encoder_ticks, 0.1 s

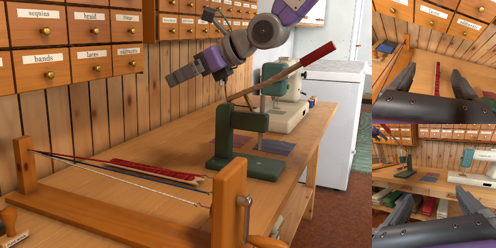R joints 57 46 8 108 64 73 2, 417 -275 154, 55 83 -7, 82 -52 25, 94. L joints 70 2 16 122 163 22 5, 361 608 313, 66 59 -45, 70 -71 10, 79. Torso joints 213. Camera -418 837 417, 92 -28 -26, -29 -96 0
2699,2576,2140,3273,2774,2884,2066,94,2849,2076,2235,3437,3897,2303,2108,79,213

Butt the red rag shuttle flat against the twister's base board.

2699,2577,2140,3273,2774,2884,2066,94,2723,2091,2114,3421,3907,2290,2104,79,213
